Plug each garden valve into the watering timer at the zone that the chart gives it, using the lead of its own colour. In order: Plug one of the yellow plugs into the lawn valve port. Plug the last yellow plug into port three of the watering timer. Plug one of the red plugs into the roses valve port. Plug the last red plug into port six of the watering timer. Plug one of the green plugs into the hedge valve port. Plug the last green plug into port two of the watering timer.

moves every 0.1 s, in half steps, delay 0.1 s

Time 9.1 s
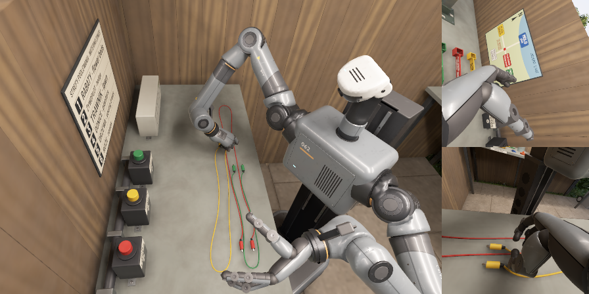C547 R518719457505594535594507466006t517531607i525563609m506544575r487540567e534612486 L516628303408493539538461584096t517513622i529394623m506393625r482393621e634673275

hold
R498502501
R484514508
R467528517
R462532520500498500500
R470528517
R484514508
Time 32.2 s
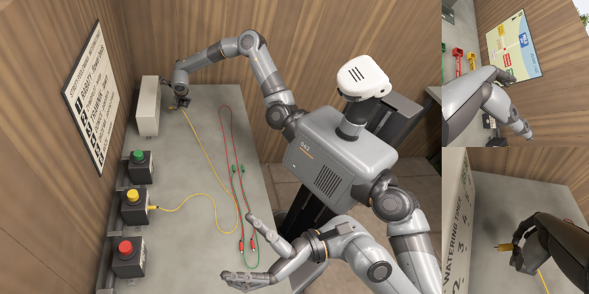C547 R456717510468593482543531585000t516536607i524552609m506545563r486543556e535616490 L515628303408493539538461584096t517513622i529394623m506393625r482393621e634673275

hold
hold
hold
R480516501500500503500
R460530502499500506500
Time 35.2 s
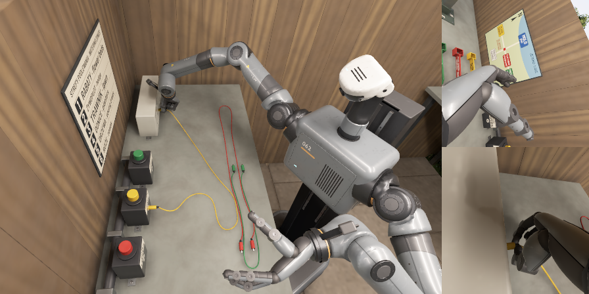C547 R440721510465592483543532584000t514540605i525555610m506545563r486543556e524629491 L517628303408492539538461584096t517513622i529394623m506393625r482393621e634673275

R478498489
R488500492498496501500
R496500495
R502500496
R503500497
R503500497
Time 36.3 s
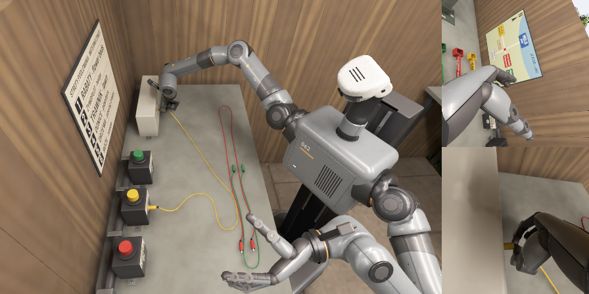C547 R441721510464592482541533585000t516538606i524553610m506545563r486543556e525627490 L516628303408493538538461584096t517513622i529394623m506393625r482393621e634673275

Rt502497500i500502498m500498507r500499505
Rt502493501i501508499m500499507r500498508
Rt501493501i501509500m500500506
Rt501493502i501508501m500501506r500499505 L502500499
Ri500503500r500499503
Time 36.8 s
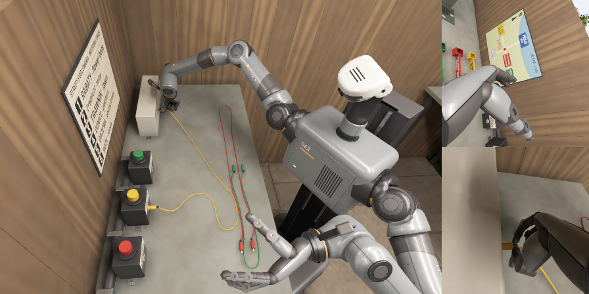C547 R441721510464592482541533585004t517532607i525561609m506544571r487541564e526627490 L516628303408493539538461584096t517513622i529394623m506393625r482393621e634673275

R497500497t500499500m500500503 L502500499
hold
R500500500r500500501
Rt500501500
hold
hold
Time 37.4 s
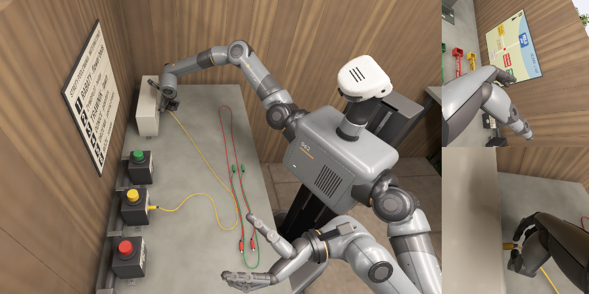C547 R441721510464592482541533585007t517530607i525563609m506544575r487540567e525627491 L516628303408493539538461584096t517513622i529394623m506393625r482393621e634673275

R513474500
R531450500
R557446500e552444501
R574456489499496498500
R556472454499488498500
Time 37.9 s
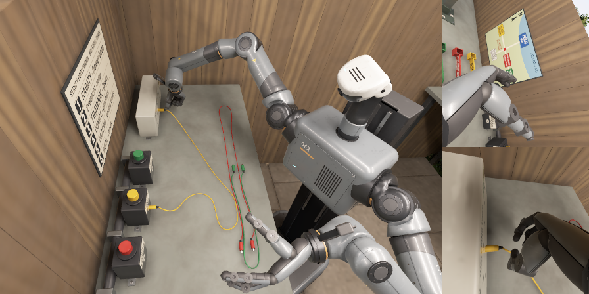C547 R450712510464592482541533585007t517530608i525563609m506544575r487540567e532619490 L516628303408493539538461584096t517513622i529394623m506393625r482393621e634673275

R527484416497482497500
R505492395496480495500
R495492393499478496500
R494492391499478496500
R495492393497478497500
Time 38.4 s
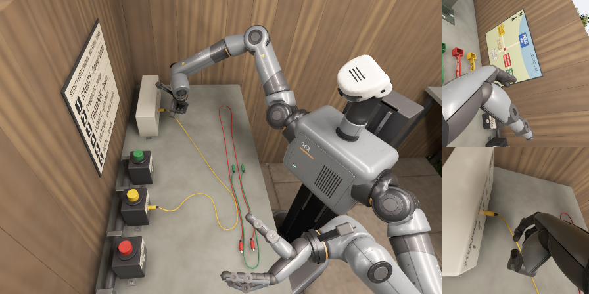C547 R455708485470592475526533591006t517530608i525563609m506544575r487540567e539612489 L516628303408493538538461584096t517513622i529394623m506393625r482393621e634673275

R499492392497478497500
R503492394497478497500
R509494392499478498500
R515494392500478500500
R522494394500476500500
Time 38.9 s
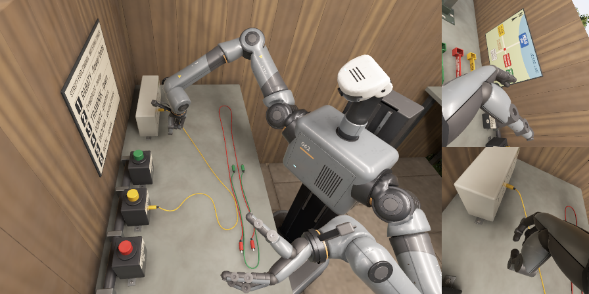C547 R457705453479593469505533594006t517530608i525563609m506544575r487540567e533616489 L516628303408493538538461584096t517513622i529394623m506393625r482393621e634673275

R525494394500476500500
R527496398500476500500
R532498397500476500500
R536500398501476502500
R540500400501476502500
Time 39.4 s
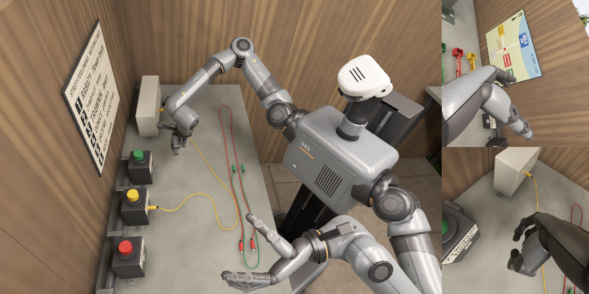C547 R466704424486593466483532593006t517530608i525563609m506544575r487540567e522627488 L516628303408493539538461584096t517513622i529394623m506393625r482393621e634673275

R547502402501474502500
R554502404501474504500
R558504406502474506500e445562465
R562506408502472506500
R564508411504472505500
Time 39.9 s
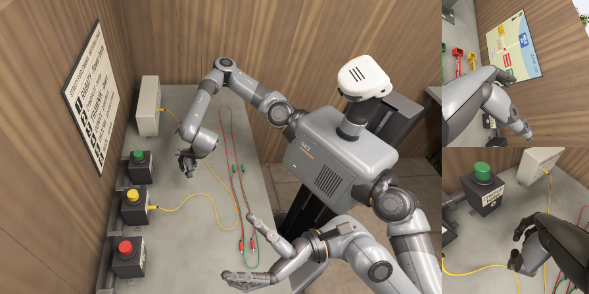C547 R481705398490593465459529586006t517530608i525563609m506544575r487540567e507645479 L516628303408493538538461584096t517513622i529394623m506393625r482393621e634673275

R567510417504472505500
R572512420502472506500e453542427
R576512422501470507500e458514418
R580514427502468509500e462498410
R584516432502468509500e469490399
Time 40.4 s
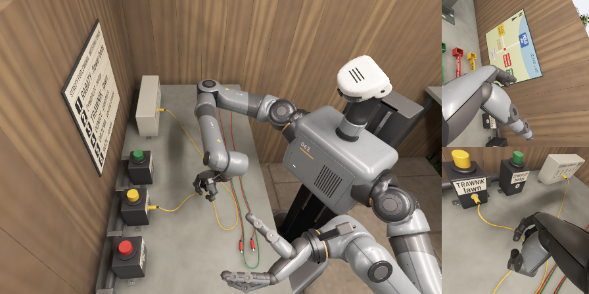C547 R501708376494594465435522572006t517530608i525563609m506544575r487540567e494654457 L516628303408493538538461584096t517513622i529394623m506393625r482393621e634673275

R586518438503468510500e473482391
R587520442503466510500e482476383
R589522448500466510500e495470380
R590524455500466510500e508464374
R586530460503466510500e518458374
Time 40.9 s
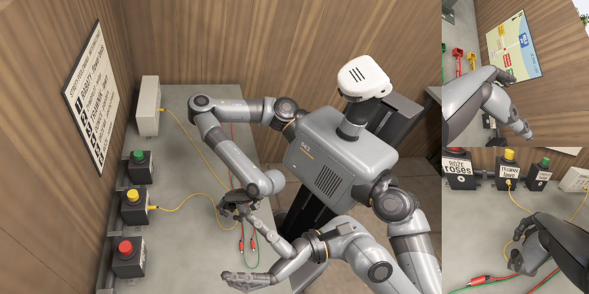C547 R523714362495594465415514551006t517530608i525563609m506544575r487540567e490649431 L516628303408493538538461584096t517513622i529394623m506393625r482393621e634673275

R579536464503468510500e532462375
R554546471501478507500e534480402
R526550481500488503500e521504444
R509532492e509512477
R502512499
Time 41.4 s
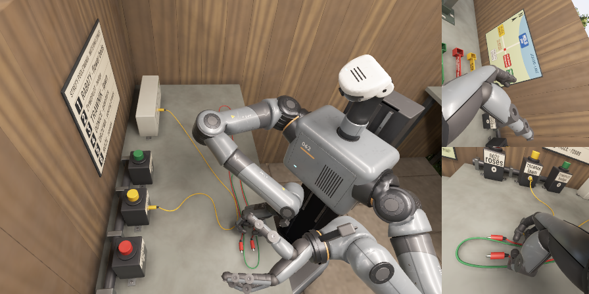C547 R538725354495594466405507532006t517530608i525563609m506544575r487540567e497643401 L516628303408493538538461584096t517513622i529394623m506393625r482393621e634673275

hold
hold
hold
R503500497500498500500
R506504495500494500500
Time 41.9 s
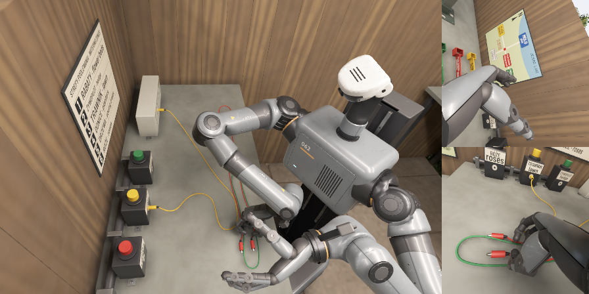C547 R538725354496594466405507531006t517530608i525563609m506544575r487540567e497644401 L516628303408493539538461584096t517513622i529394623m506393625r482393621e634673275

R508504494500494500500
R508504494500494500500
R508504494500494500500
R508504494500494500500
R506506495500494500500
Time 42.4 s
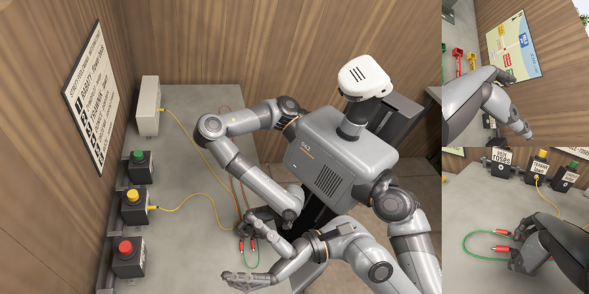C547 R541727352498594466404507526006t517530608i525563609m506544575r487540567e498644399 L516628303408493539538461584096t517513622i529394623m506393625r482393621e634673275

R505508496
R503510497500496500500
R503510497
R502510499
R500510500
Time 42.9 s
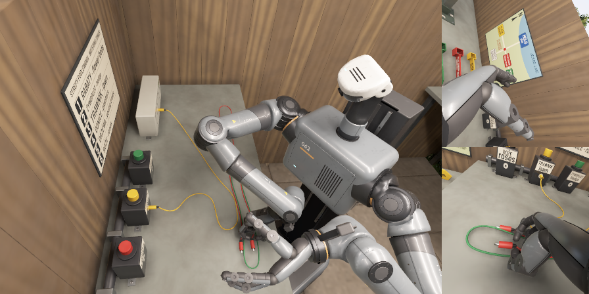C547 R541729351499594466403507523006t517530608i525563609m506544575r487540567e499645398 L516628303408493539538461584096t517513622i529394623m506393625r482393621e634673275

R500510500
R502510499
R500500500
hold
Rt499499501
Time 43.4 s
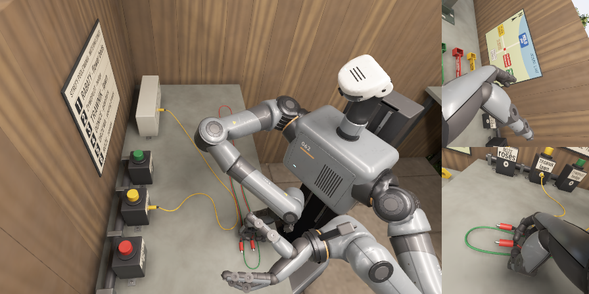C547 R542730351499594466403507523006t518531607i525563609m506544575r487540567e499646398 L516628303408493539538461584096t517513622i529394623m506393625r482393621e634673275

hold
hold
hold
R499500498
R499498498t500504500i500496500
R497496497
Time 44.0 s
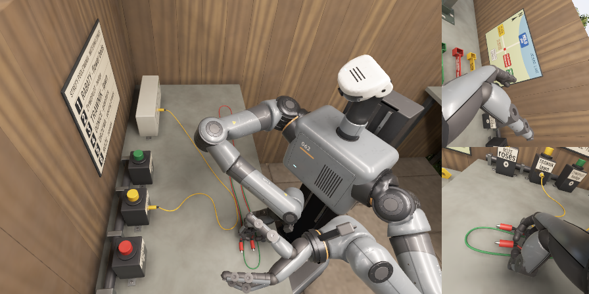C547 R541730351499594466403507523006t517530608i525563608m506544575r487540567e499646398 L516628303408493539538461584096t517513622i529394623m506393625r482393621e634673275

Rt500504500i499496500
Rt500503500i500496500
Ri500496500
Rt500498500i500499500
Rt501502498i500497498m500500499r500500499
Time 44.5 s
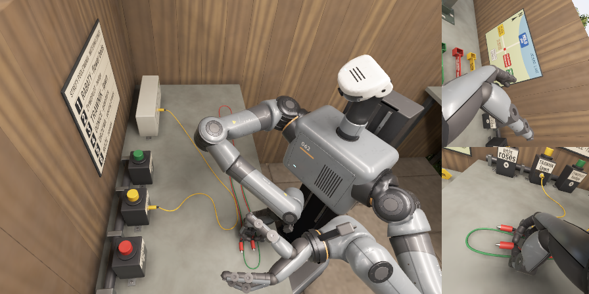C547 R541730351499594466403507523000t517534608i525557609m506544575r487540567e499646398 L516628303408493539538461584096t517513622i529394623m506393625r482393621e634673275

Rt501506496i499494496m500500497r500500497
Rt501509495i499492495
Rm500500497r500500497
Rt502510495i499491495m500500497r500500497
Rt503510496m500500497r500500497
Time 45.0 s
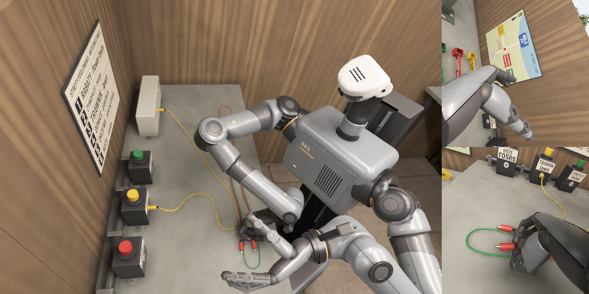C547 R541730351499594466403507523000t515534607i525557608m506544571r487540563e499646398 L516628303408493539538461584096t517513622i529394623m506393625r482393621e634673275

R500498500m500500497r500500497
R500490500m500500497r500500497
R500480500t502507497i499494497m500500497
R500466500m500500497r500501497
R498454501499502498500t502507497m500500497
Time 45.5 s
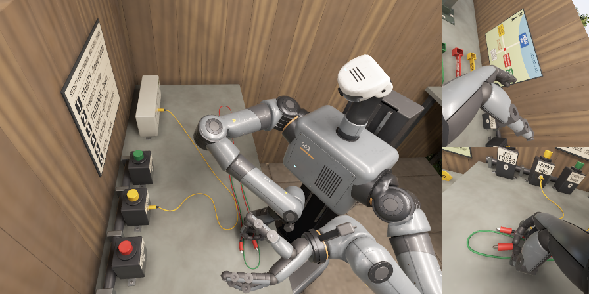C547 R541725351499594466403507523000t516537607i525553607m506544566r487541559e498643399 L516628303408493539538461584096t517513622i529394623m506393625r482393621e634673275

R492444496497508497500i499493497
R481440492495516494500t502508497m500501498r500501499
R471456490492524491500t502508496
R464480488490528488500t502509496i499492496r500501499
R459494485490532488500
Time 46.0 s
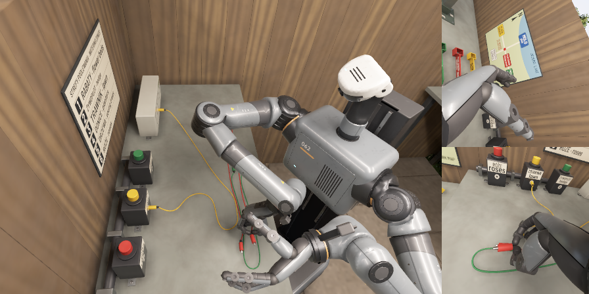C547 R536714349499592462408514536000t516538607i524553608m506545563r487542557e496637406 L516628303408493539538461584096t517513622i529394623m506393625r482393621e634673275

R459498485490532488500t503510495
R462498485490532488500
R462498485489532486500
R462498485489532486500
R460498486490532488500
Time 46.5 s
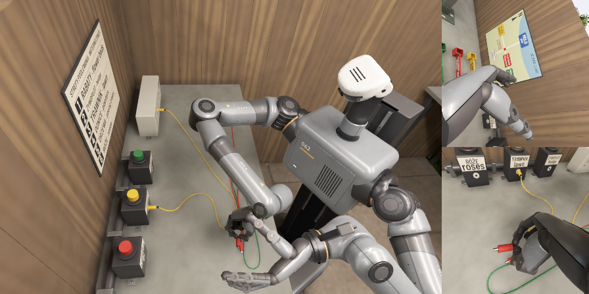C547 R525713344497588453426530560000t516538607i524553608m506545563r486542556e493640414 L516628303408493539538461584096t517513622i529394623m506393625r482393621e634673275

R460498486490532488500
R462498485490532488500
R463500486490532488500
R462498485490532488500
R460498486490534488500
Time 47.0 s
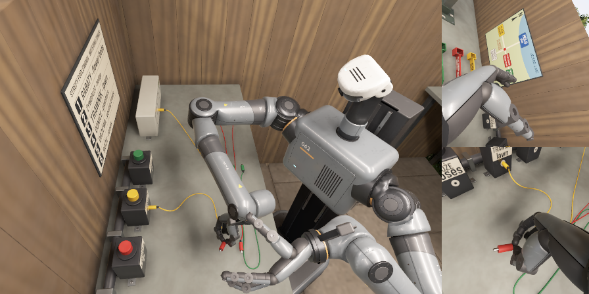C547 R513712339492584446454545577000t516538607i524553608m506545563r486542556e491644420 L516628303408493539538461584096t517513622i529394623m506393625r482393621e634673275

R460498486490532488500
R462498485489532486500
R460498483490532485500
R460496483491532486500
R463498484491532486500
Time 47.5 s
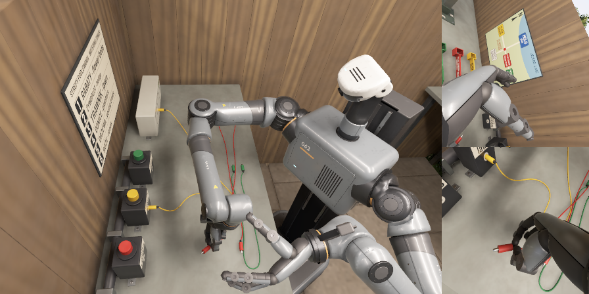C547 R503711335486580442483556581000t516538607i524553608m506545563r486542556e491647422 L516628303408493539538461584096t517513622i529394623m506393625r482393621e634673275

R463498484491532486500
R462498485491532486500
R462498485491532486500
R462498485491532486500
R462498485491532486500
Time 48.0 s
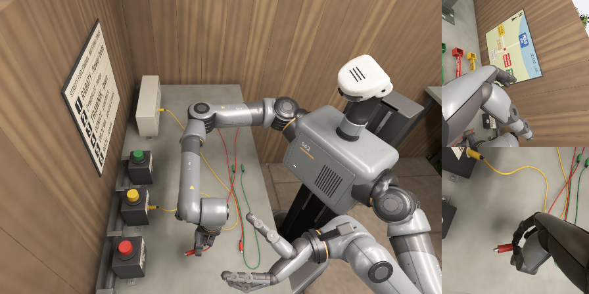C547 R491710330478578442520562576000t516538607i524553608m506545563r486542556e491651422 L516628303408493539538461584096t517513622i529394623m506393625r482393621e634673275

R460500483490532488500
R452506482490532488500
R443514484493528488500
R441524488496518493500
R450530492
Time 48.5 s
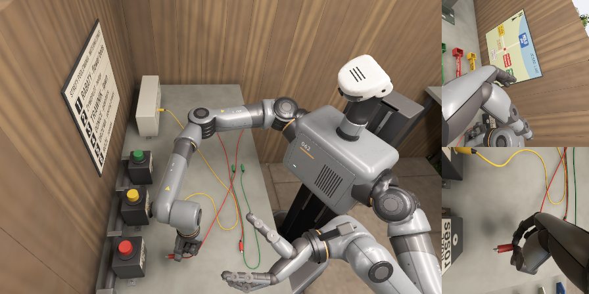C547 R477713326472577443545563563000t515538607i524553608m506545563r486542556e491655420 L516628303408493539538461584096t517513622i529394623m506393625r482393621e634673275

R470522498
R493506501498500501500
hold
hold
R500500500
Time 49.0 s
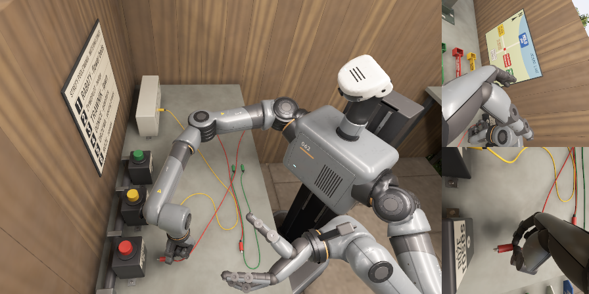C547 R473716326471577443545564563000t515538607i524553608m506545563r486542556e491657419 L516628303408493539538461584096t517513622i529394623m506393625r482393621e634673275

R498502501
R489506506501500492500
R480510511502500483500
R472510513502500480500
R468510511502500483500
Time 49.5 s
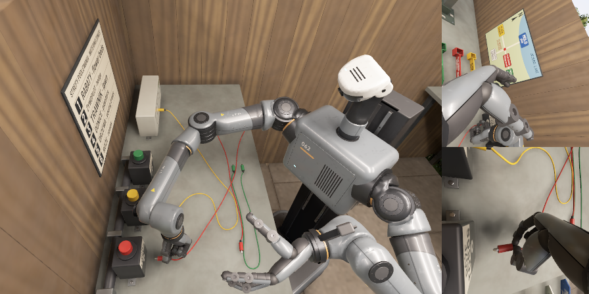C547 R471718327478579444550559563000t515538607i524553608m506545563r486542556e492658419 L516628303408493539538461584096t517513622i529394623m506393625r482393621e634673275

R471508506
R477502501
R482498500500500500500
R486500499
R489500499
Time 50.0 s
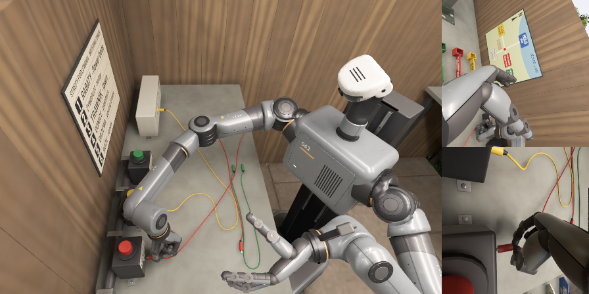C547 R464719328483581444554555564000t515538607i524553608m506545563r486542556e493659416 L516628303408493539538461584096t517513622i529394623m506393625r482393621e634673275

R489498499
R489496499
R487496500
hold
Ri499491495
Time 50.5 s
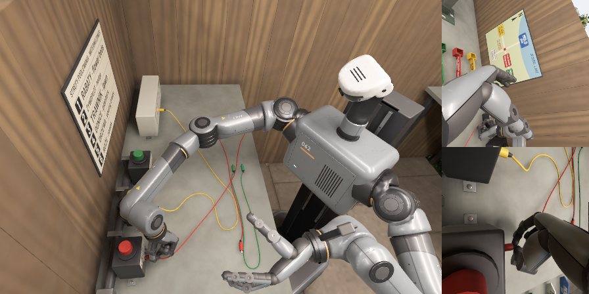C547 R462718328483581444554555564000t515539607i524553609m506545563r486542556e493659414 L516628303408493539538461584096t517513622i529394623m506393625r482393621e634673275

hold
hold
R487500500
R484500500
R482500500
R479498499
